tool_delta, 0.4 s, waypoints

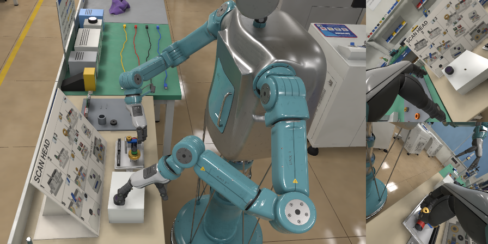R -87 911 982, 0 100 0, 28 0 -96, 11, tips 15 33 124, 24 56 125, 6 62 125. L -41 788 603, -1 100 0, 99 1 12, 96, tips 15 12 123, 21 -106 124, 4 -107 125. Base. Camera 1775, 6 64 77, 100 -9 0

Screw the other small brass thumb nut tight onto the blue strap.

R500500499500500518489t502523491i497488495m499488495 Lt500500500m500500500 B500500500
